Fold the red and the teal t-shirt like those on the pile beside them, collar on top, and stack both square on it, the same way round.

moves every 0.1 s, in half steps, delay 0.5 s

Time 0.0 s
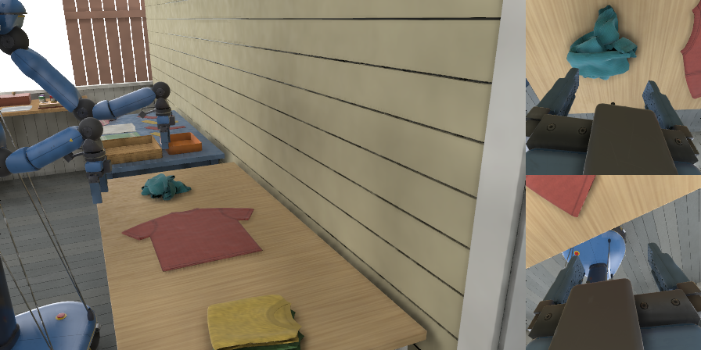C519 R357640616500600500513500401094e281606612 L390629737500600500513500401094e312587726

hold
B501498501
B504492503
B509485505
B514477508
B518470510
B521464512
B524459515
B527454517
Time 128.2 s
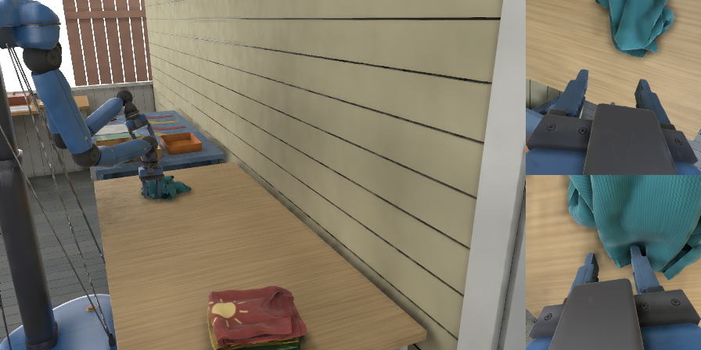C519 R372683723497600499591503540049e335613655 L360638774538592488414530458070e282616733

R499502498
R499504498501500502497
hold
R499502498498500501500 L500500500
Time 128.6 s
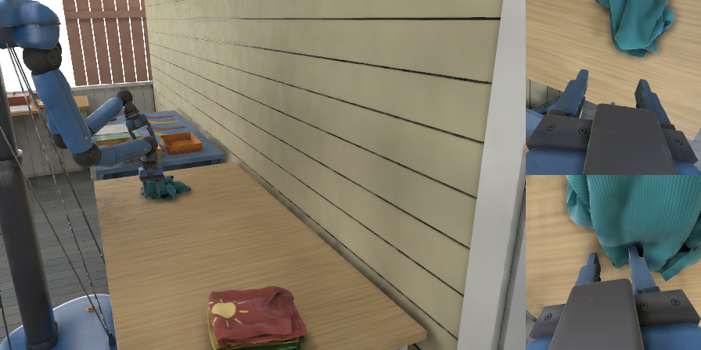C519 R372683723497600499592503540043e335613655 L360638774538592488414530458070e282616733

hold
R497504499
hold
hold
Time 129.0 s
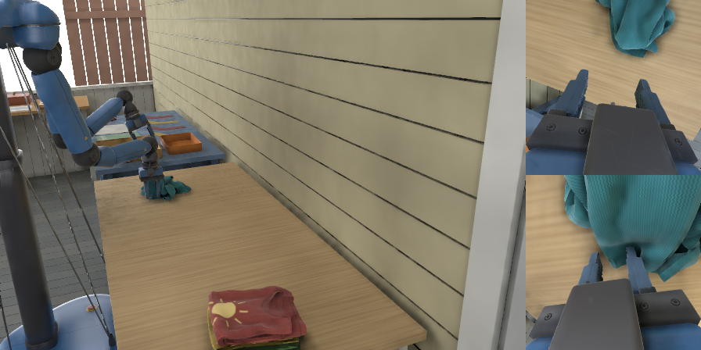C519 R372683723497600499592503540037e335613655 L360638774538592488414530458070e282616733

hold
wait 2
R499504498
hold
hold
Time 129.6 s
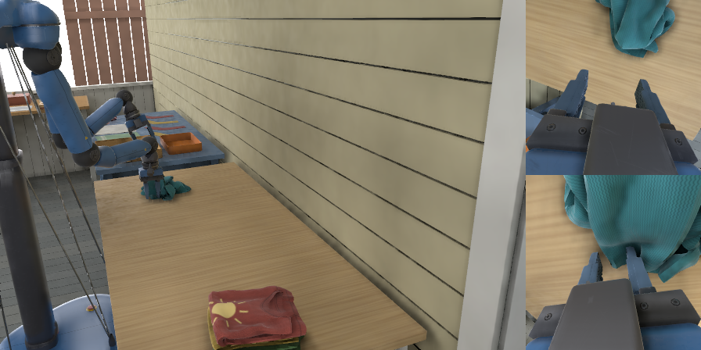C519 R372683723497600499592503540037e335613655 L360638774538592488414530458070e282616733

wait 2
R499504498500500500463
R500504500
R503504501
R504504500
R506504500
R507502502
R508502503
R508502503
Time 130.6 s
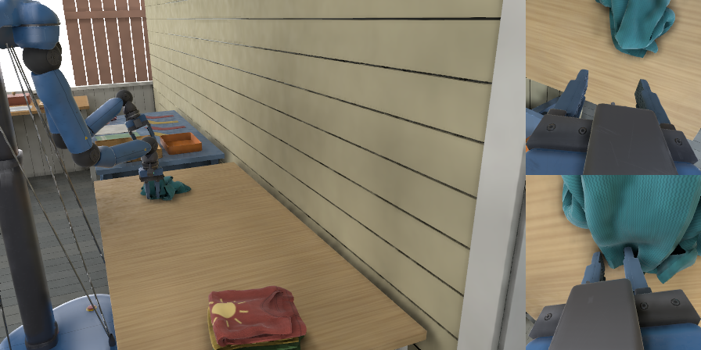C519 R373683723497600499592503540016e335613655 L360638774538592488414530458070e282616733

R508502503
hold
hold
R500504500
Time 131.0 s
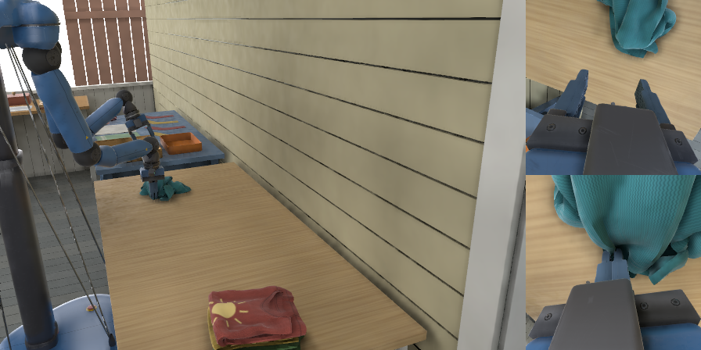C519 R374683723497600499592503540004e336612656 L360638774538592488414530458070e282616733

hold
hold
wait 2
R501490497501500497500
R501476497502500495500
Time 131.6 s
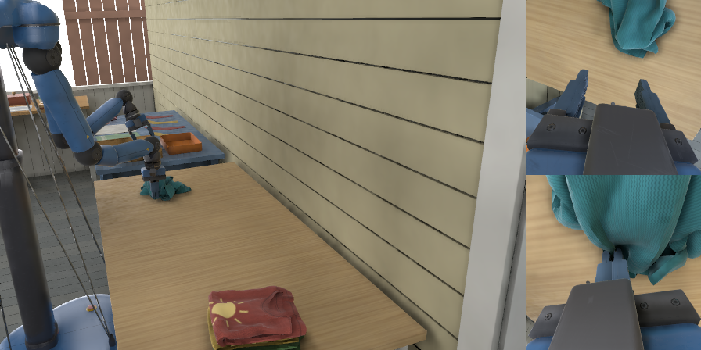C519 R375683724497600499592503540004e336612657 L360638774538592488414530458070e282616733

R501462497502500493500
R500448500503500492500
R498444501505500492500
R497444499509500490500
R497442497512500491500
R495444498514500492500
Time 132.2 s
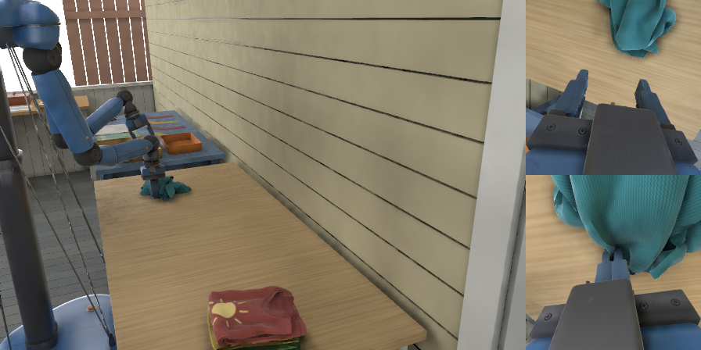C519 R375680724500600500592500540004e335613655 L360638774538592488414530458070e282617733

R491444499514500492500
R491444499512500493500
R490444497512500493500
R489446498510500494500
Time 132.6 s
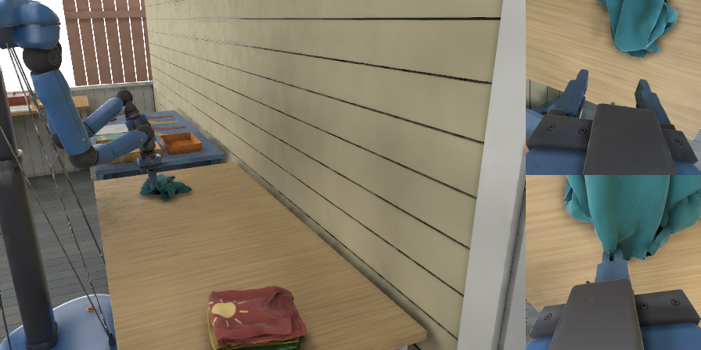C519 R374667723507600506591492540004e331614650 L360638774538592488414530458070e282617733

R491458499509500495500
R496470500507500495500
R497486499
R500496500
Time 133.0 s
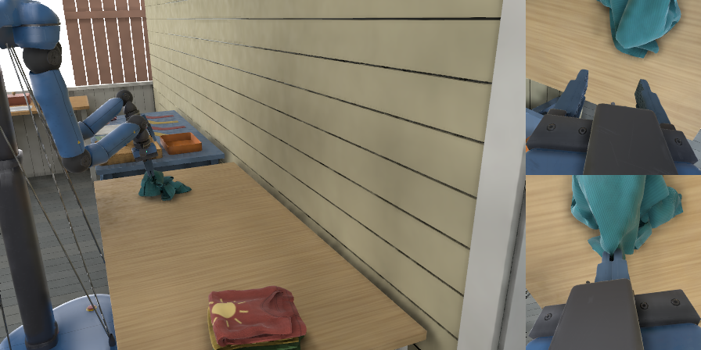C519 R373654723512598516591482539004e328615645 L360638774538592488414530458070e282616733

hold
hold
hold
hold
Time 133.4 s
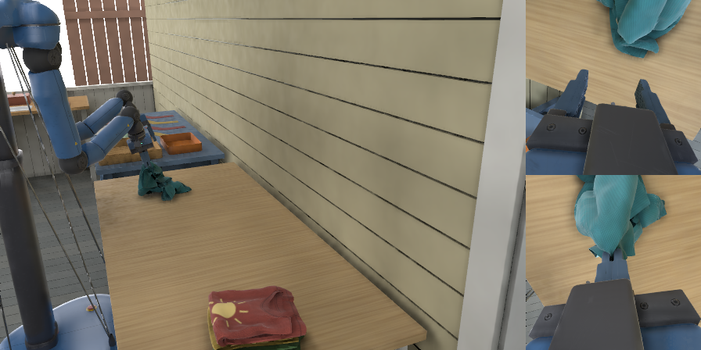C519 R371646723516596522590477537004e327616643 L360638774538592488414530458070e282616733

hold
hold
hold
hold
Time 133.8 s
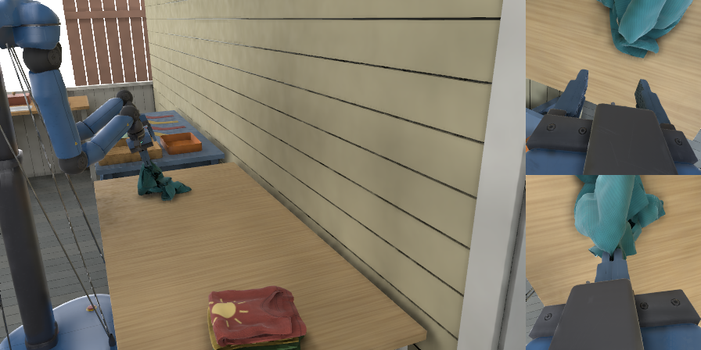C519 R371646723516596522590477537004e327616643 L360638774538592488414530458070e282616733

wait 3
L490504487497494499497
L481508473495486498500
L473512459492478495500
L466514447490472495497
L467516444490470495500
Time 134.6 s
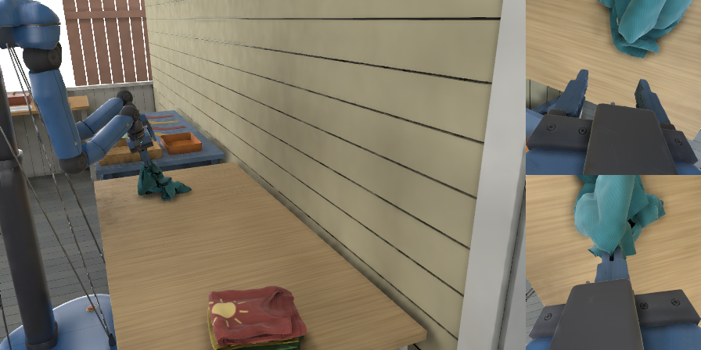C519 R371646723516596522590477537004e327616643 L360638774538592488414530458070e282616733

L471516447489470494497
L477516447487470494500
L484516448487468494497
L490516452487470494500
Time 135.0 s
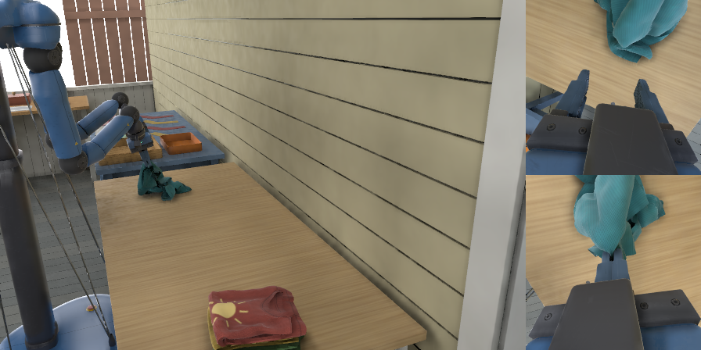C519 R371646723516596522590477537004e327616643 L355640767542590488421530446063e271616724

L493514455486472492500
L497512458486472491500
L501510459483472489500
L503510458483472489500
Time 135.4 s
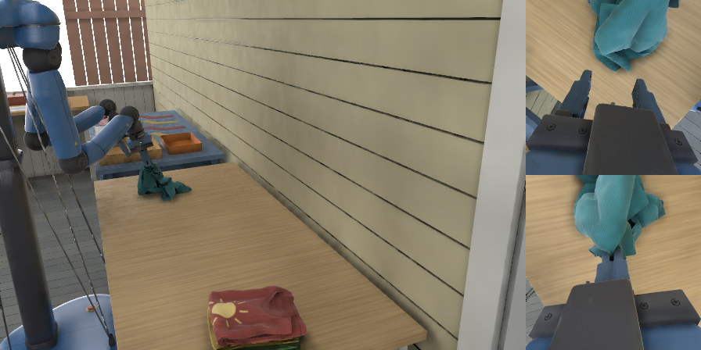C519 R371646723516596522590477537004e327616643 L349644755548587491438527426057e256611715

L502512456485472489497
L503512458483474489500
L504510460483474489500
L507510463485472489500
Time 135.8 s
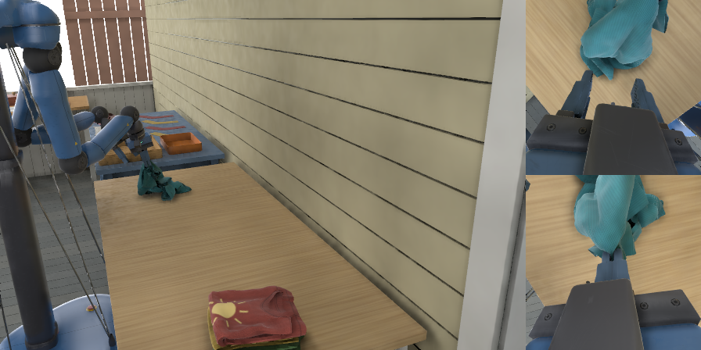C519 R371646723516596522590477537004e327616643 L348647746554584494455522413058e246608714

L510510464485472489500
L511514463485474489500
L516516459489476489500
L526522456493478488500
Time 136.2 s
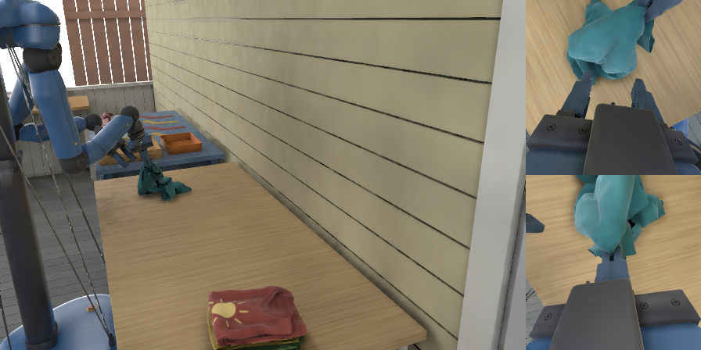C519 R371646723516596522590477537004e327616643 L349649736563578496479512403055e233603725

L534526455497480486500
L533522464499484487500
L525516477501488491500
L513508490500494496500
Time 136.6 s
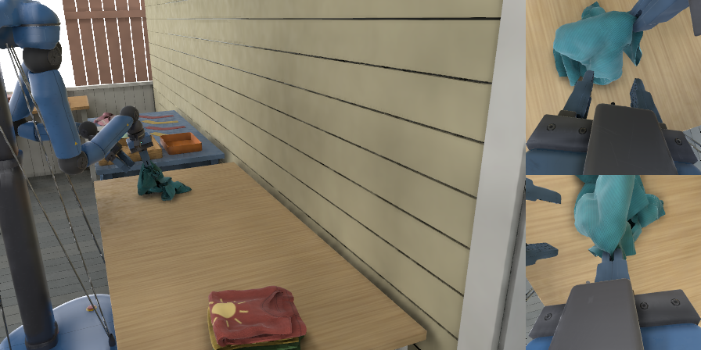C519 R371646723516596522590477537004e327616643 L351653727569572502499503400055e234602744

hold
hold
hold
L504504500500500500497
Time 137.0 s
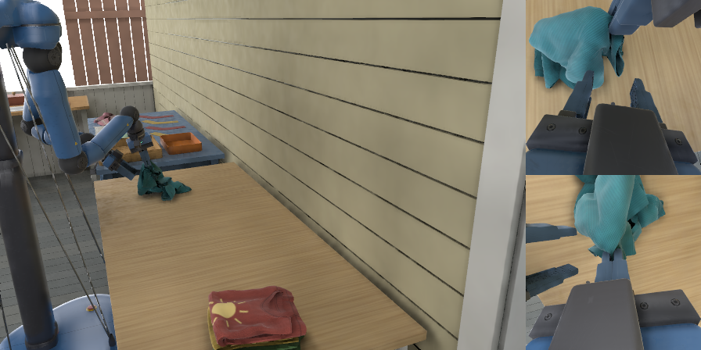C519 R371646723516596522590477537004e327616643 L358658719575565510513500401055e247607753

L511510502
L516514502
L519518504
L520520503500500500497
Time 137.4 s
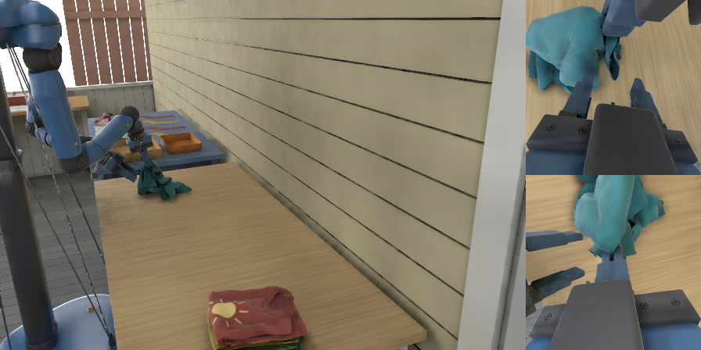C519 R371646723516596522590477537004e327616643 L359658718576564511514500401055e247608752

L521520505
L521520505500500500497
L520518503
L516514502
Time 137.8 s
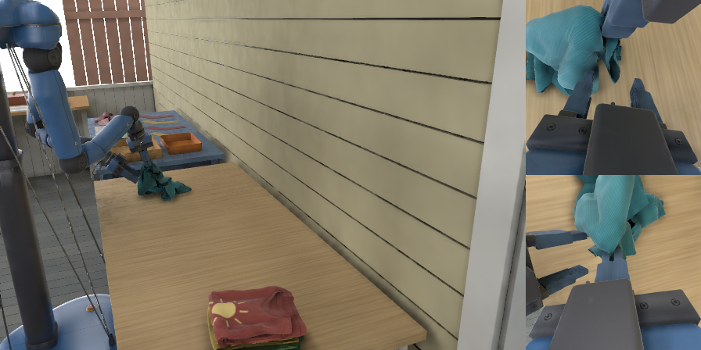C519 R371646723516596522590477537004e327616643 L362661718576564511514500401052e249609749

L511510502
L506504500
L500502500
hold
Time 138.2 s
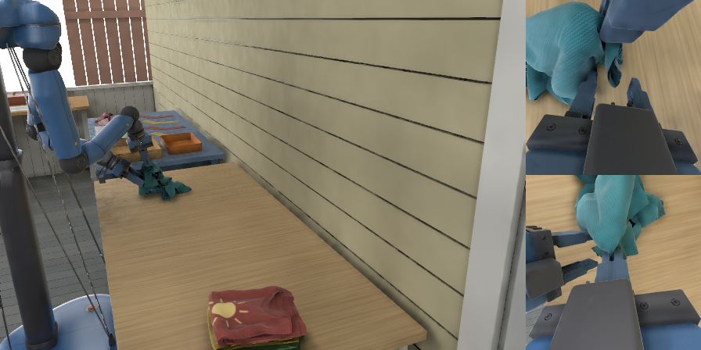C519 R371646723516596522590477537004e327616643 L367665719576564511514500401045e252611745

hold
hold
L500500500498500501460
L500500500498500501460
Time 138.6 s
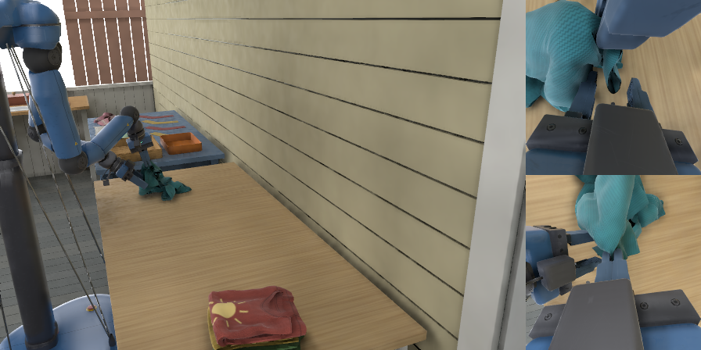C519 R371646723516596522590477537004e327616643 L369667720576564511515500401045e253611744

L500498500500500500460
L500498500502500499461
hold
hold
